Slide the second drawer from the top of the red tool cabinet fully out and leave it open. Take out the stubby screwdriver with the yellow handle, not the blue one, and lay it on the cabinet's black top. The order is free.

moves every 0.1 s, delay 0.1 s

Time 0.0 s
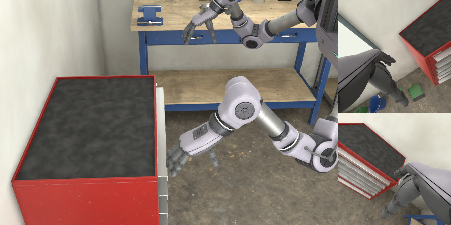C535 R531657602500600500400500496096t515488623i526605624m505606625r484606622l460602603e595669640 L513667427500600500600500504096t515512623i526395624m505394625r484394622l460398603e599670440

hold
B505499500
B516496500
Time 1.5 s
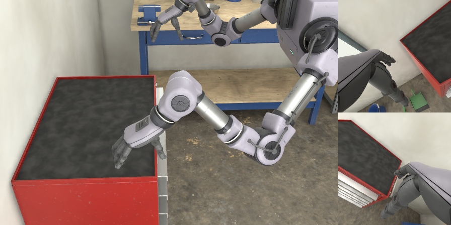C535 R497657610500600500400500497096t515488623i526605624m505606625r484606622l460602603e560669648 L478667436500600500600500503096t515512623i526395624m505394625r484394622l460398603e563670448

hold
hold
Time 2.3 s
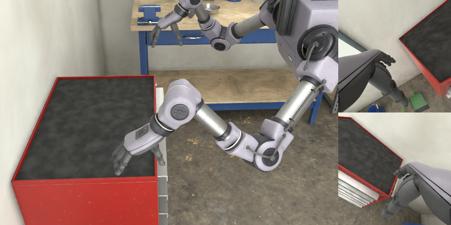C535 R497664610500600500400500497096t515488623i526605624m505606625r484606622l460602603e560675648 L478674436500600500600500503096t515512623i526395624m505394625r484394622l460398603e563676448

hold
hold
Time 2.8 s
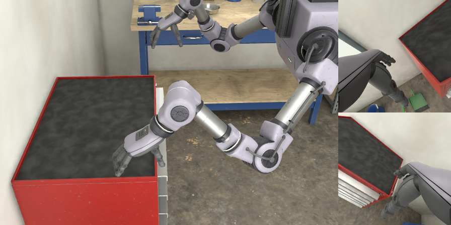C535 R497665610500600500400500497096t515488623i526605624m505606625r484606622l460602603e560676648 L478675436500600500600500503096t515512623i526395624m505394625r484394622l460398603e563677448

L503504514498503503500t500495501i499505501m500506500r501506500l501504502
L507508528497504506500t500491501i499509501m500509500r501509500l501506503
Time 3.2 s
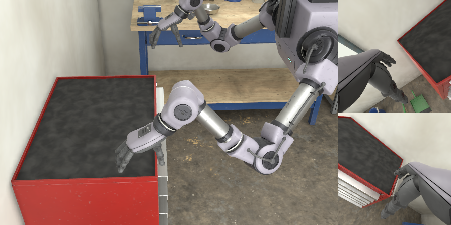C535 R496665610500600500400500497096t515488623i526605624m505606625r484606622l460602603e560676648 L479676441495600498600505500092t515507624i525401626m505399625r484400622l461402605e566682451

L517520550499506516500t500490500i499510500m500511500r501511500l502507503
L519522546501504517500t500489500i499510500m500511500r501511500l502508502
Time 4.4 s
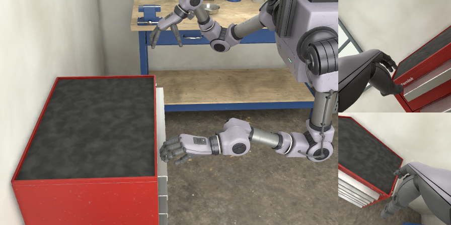C535 R496665610500600500400500497096t515488623i526605624m505606625r484606622l460602603e560676648 L500706477429570496570572502049t515485625i523422625m505421625r486421622l465420609e628708495

L517541504499500519500
L516543504499500520500
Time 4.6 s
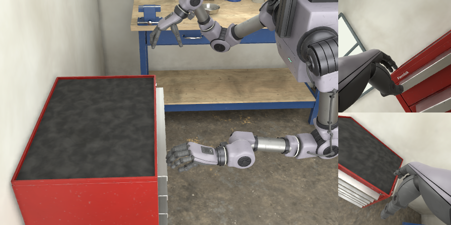C535 R497665610500600500400500497096t515488623i526605624m505606625r484606622l460602603e560676648 L504714477420559495559580502048t515485624i523422625m505422625r486421622l465421609e635706496

L513544506499501520500
L509544506500501519500
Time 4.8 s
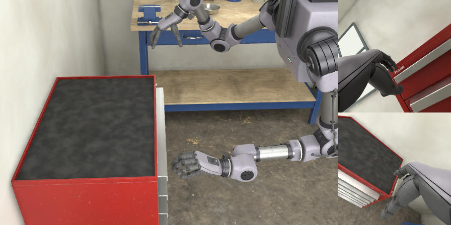C535 R497665610500600500400500497096t515488623i526605624m505606625r484606622l460602603e560676648 L507723478412547494547588501048t515484624i523422625m505422625r486421622l465421609e637705496

L503543507500502518500
L498543508500502518500
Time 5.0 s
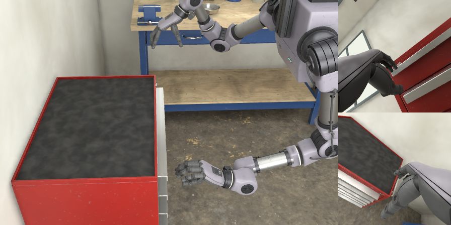C535 R497665610500600500400500497096t515488623i526605624m505606625r484606622l460602603e560676648 L509732479406534495535594501048t515484624i523422625m505422625r486421622l465421609e634706496

L492535507500501515500
L488525506500501512500
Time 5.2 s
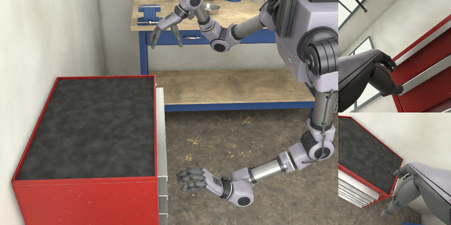C535 R497665610500600500400500497096t515488623i526605624m505606625r484606622l460602603e560676648 L509741481402521496521598500048t515484624i523422625m505422625r486421622l465421609e624708495

L491514504500501507500
hold
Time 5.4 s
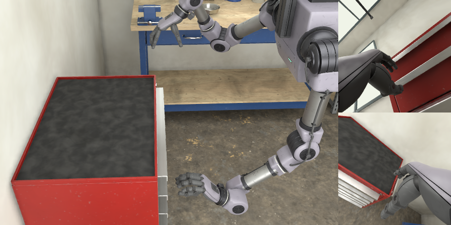C535 R497665610500600500400500497096t515488623i526605624m505606625r484606622l460602603e560676648 L507746483401512496512599500048t515484624i523422625m505422625r486421622l465421609e611709495

hold
hold
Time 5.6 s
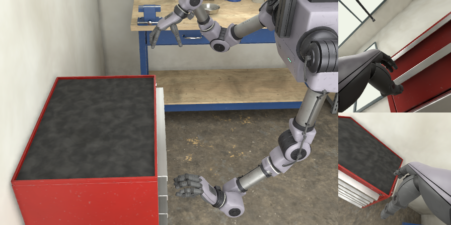C535 R496665610500600500400500497096t515488623i526605624m505606625r484606622l460602603e560676648 L506747483401510497510600500048t515484624i523422625m505422625r486421622l465421609e607708495

L485500499t500498500i500502500m500502500r500502500l501503500
L471500499t500495500i500505500m500505500r500505500l501506500
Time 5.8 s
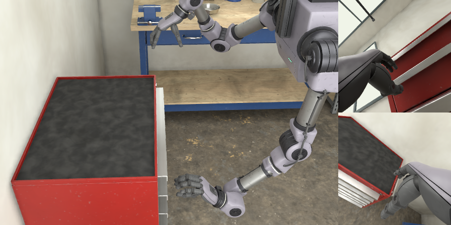C535 R497665610500600500400500497096t515488623i526605624m505606625r484606622l460602603e560676648 L506747483401510497510599500048t515484624i523422625m505422625r486421622l465421609e607708495

L467498498m500505500
L473499499t500496500i500505500m500505500r500505500l501505500
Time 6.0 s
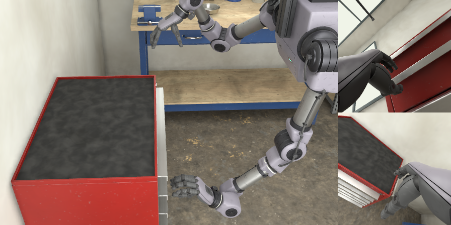C535 R497665610500600500400500497096t515488623i526605624m505606625r484606622l460602603e560676648 L501747483401510497510599500044t515483624i523424625m505424625r487423622l466424609e601708495

L483501499t500496500i500505500m500505500r500505500l501505500
L489501500t500496500i500505500m500505500r500505500l501505500
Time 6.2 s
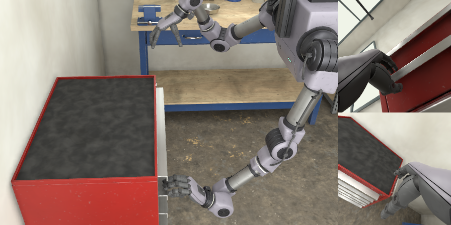C535 R496665610500600500400500497096t515488623i526605624m505606625r484606622l460602603e560676648 L495747483401510497510599500038t515480624i523427625m505427625r487426622l467427609e593706494

L494500500t500496500i500505500m500505500r500505500l501505500
Lt500496500i500505500m500505500r500505500l501505500
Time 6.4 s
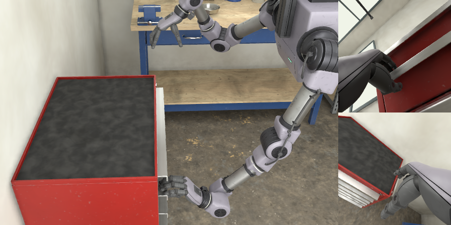C535 R496665610500600500400500497096t515488623i526605624m505606625r484606622l460602603e560676648 L492747483401510497510599500032t515477624i522431625m505430625r487430622l467431609e589705494

Lt500496500i500505500m500505500r500505500l501505500
Lt500496500i500505500m500505500r500505500l501504500
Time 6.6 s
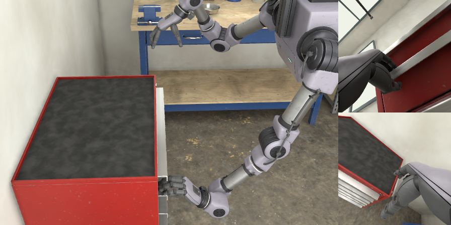C535 R496665610500600500400500497096t515488623i526605624m505606625r484606622l460602603e560676648 L492747483401510497510599500027t515475624i522433625m505433625r487433622l468434609e589705494

Lt500495500i500500499m500500499r500505500l501504500
Lt500495500i500499500r500503500l501504500
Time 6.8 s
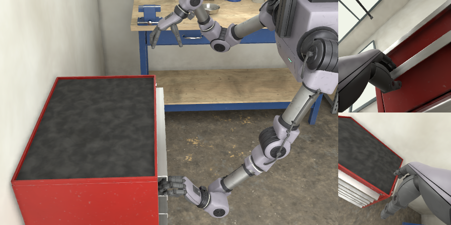C535 R496665610500600500400500497096t515488623i526605624m505606625r484606622l460602603e560676648 L492747483401510497510599500023t515473624i522435626m505435626r488435622l469437609e589705494

Lt500495500m500499500r500500499l501505500
Lt500495500r500500499l500499500
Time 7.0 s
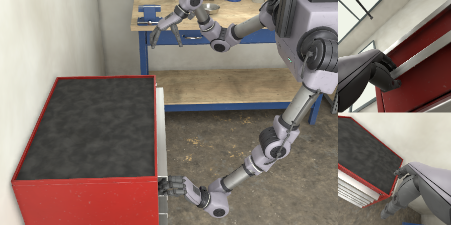C535 R496665610500600500400500497096t515488623i526605624m505606625r484606622l460602603e560676648 L492747483401510497510599500020t515470624i522435625m505435625r488436622l469438609e589705494

L500501500t500495500
Lt500499500i500501500m500501500l500501500
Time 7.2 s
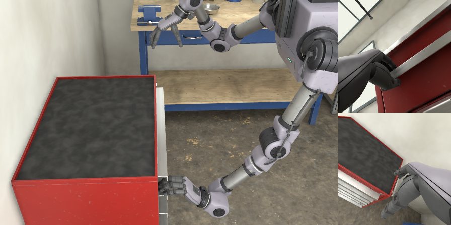C535 R496665610500600500400500497096t515488623i526605624m505606625r484606622l460602603e560676648 L492747483401510497510599500018t515467625i522434626m505434626r488435622l469438610e589705494

Lt501487495i499509497m500505498r500502499
Lt503473488i499517494m500509496r500504499l500503499
Lt505465481i498521492m500511495r500505498l501505499
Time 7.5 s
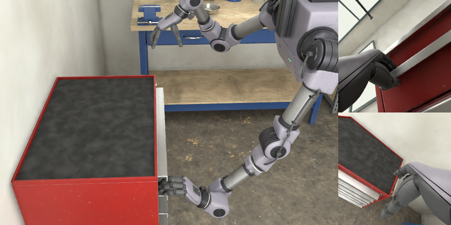C535 R496665610500600500400500497096t515488623i526605624m505606625r484606622l460602603e560676648 L492747483401510497510599500015t515465624i522435625m505435626r488435622l469438610e589705494

L505501500t504468484r500505498
L512501500t504470485r500505498l500504499
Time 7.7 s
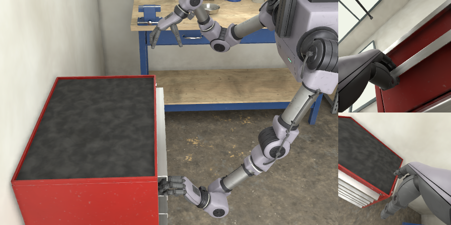C535 R496665610500600500400500497096t515488623i526605624m505606625r484606622l460602603e560676648 L491747483401510497510600500010t516461622i522437625m505436624r488436621l469439609e588705494

L520501501l500504499
L531501501t504467483r500503499l500503499
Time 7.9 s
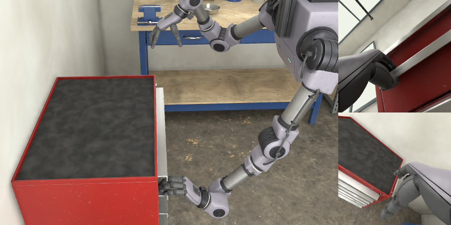C535 R496664610500600500400500497096t515488623i526605624m505606625r484606622l460602603e560676648 L492747483400509497509600499011t515462623i522437625m505437624r488437621l469439609e589705494

L545502501m500508497l500501500
L555502502501500498500
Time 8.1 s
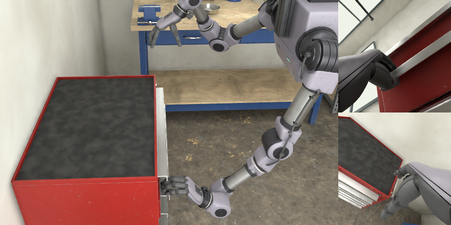C535 R495664610500600500400500497096t515488623i526605624m505606625r484606622l460602603e560676648 L495747483400509497509600499011t515464623i522438625m505437624r488438620l469440609e595707494

L557502502
L557501502t505469484m500509496l500503499
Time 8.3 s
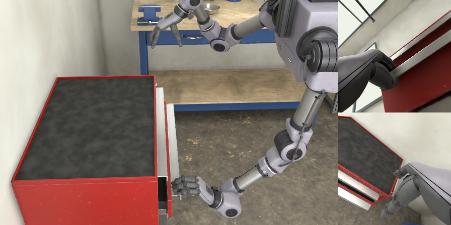C535 R497665610500600500400500497096t515488623i526605624m505606625r484606622l460602603e560676648 L506747483400509497509600500010t515462622i522437625m505437624r488437621l469438609e606708495

L559501502
L562501502
